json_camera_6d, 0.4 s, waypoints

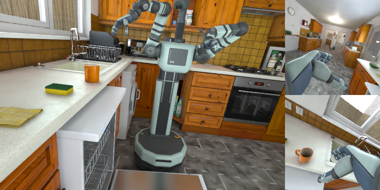R -129 -347 892, -23 97 1, -91 -22 34, 74, tips 13 -4 105, 18 82 106, 3 83 105, -10 83 102. L 330 -259 844, -78 44 -44, -54 -13 83, 81, tips 13 10 103, 18 -89 104, 3 -89 105, -11 -90 102. Camera 1166, 10 -94 -32
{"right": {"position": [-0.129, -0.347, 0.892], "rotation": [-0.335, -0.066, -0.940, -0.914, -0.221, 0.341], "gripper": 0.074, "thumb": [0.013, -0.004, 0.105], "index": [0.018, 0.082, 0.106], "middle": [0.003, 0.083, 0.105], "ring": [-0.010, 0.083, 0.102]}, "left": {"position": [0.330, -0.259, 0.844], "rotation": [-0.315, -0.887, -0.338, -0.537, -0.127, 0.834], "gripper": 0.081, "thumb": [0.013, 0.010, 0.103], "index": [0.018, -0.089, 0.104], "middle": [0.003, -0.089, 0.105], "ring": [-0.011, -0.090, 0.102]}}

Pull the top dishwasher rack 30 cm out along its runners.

{"right": {"position": [-0.119, -0.277, 0.844], "rotation": [-0.290, -0.085, -0.953, -0.957, 0.018, 0.290], "gripper": 0.042, "thumb": [0.014, 0.025, 0.103], "index": [0.018, 0.063, 0.105], "middle": [0.003, 0.069, 0.105], "ring": [-0.010, 0.072, 0.102]}, "left": {"position": [0.329, -0.258, 0.844], "rotation": [-0.315, -0.887, -0.337, -0.537, -0.126, 0.834], "gripper": 0.081, "thumb": [0.013, 0.010, 0.103], "index": [0.018, -0.089, 0.104], "middle": [0.003, -0.089, 0.105], "ring": [-0.011, -0.090, 0.102]}}
